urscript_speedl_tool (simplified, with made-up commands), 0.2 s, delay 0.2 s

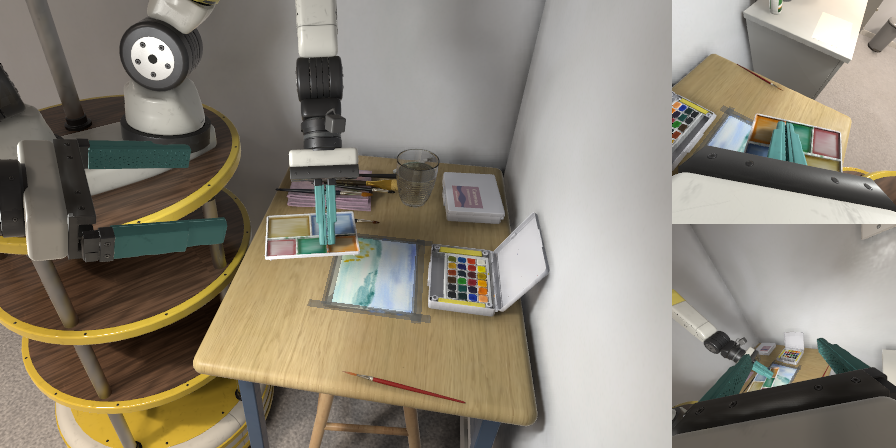R -141 279 415, 84 27 47, 45 14 -88, 110. L -14 525 645, 5 79 -61, -100 0 -7, 2. Camera 665, 0 61 79, 100 0 0

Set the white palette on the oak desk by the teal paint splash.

right: speedl(in_tool([0.000, 0.000, 0.000, 0.00, 0.00, 0.00]), a=5)
right: rq_move(0)
left: speedl(in_tool([-0.014, 0.113, 0.195, -0.31, 0.00, 0.33]), a=5)
left: rq_move(255)
